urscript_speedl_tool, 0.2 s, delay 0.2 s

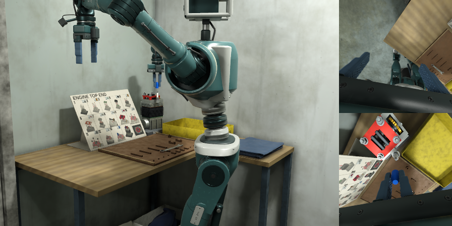R -69 212 2096, 1 100 -1, 97 0 23, 17. L -300 47 1326, 0 100 0, 23 0 97, 110. Base. Camera 1330, 0 18 98, 100 -2 0

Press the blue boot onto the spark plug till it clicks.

speedl(in_tool([0.016, 0.005, 0.010, 0.00, 0.00, 0.00]), a=5) # right
rq_move(255) # right
speedl(in_tool([0.000, 0.000, 0.000, 0.00, 0.00, 0.00]), a=5) # left
rq_move(0) # left
set_base([0.000, 0.000, 0.00])
